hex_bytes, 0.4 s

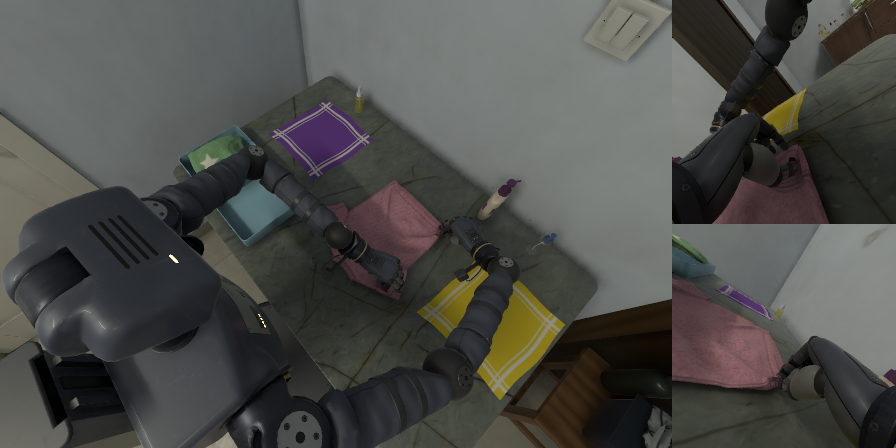R 312 850 392, -26 86 44, -27 -50 82, 0, tips 13 42 125, 17 52 126, 6 45 62, -10 43 56, -22 41 51. L 142 851 215, 40 88 -24, -75 47 46, 10, tips 15 -29 124, 15 -64 125, 6 -44 74, -10 -40 66, -22 -39 60. Base. Camera 876, -2 90 44, 100 2 0

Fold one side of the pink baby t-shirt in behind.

800800800800800800FFF8008008008008008008008008008008008008008008007FE7AB821800800800E41800800800800800800800800800800800800800800800800800800
